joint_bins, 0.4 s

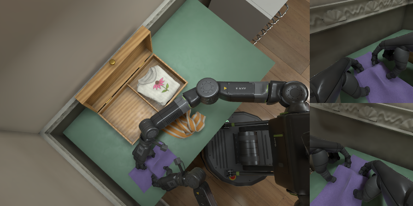R joints 80 12 -76 46 107 -53 -20, 633 21 797, -26 32 -91, 69 72 5, 50, tips 16 15 124, 23 79 126, 7 80 125, -10 40 66, -21 39 59. L joints 66 29 -73 102 19 -84 111, 581 80 798, 28 -30 -91, -82 -57 -6, 50, tips 16 -14 125, 23 -78 125, 6 -79 125, -10 -40 66, -21 -39 59. Torso joints 212. Base. Camera 601 -59 2115, -1 -15 -99, -100 5 0

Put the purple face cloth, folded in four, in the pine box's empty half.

128 129 128 130 128 128 129 68 128 131 128 128 122 128 128 122 128 128 128 128 128 128 129 128 128 128 129 128 128 128 0 129 100 121 127 147 125 127 146 124 128 128 125 129 128 125 128 128 128 128
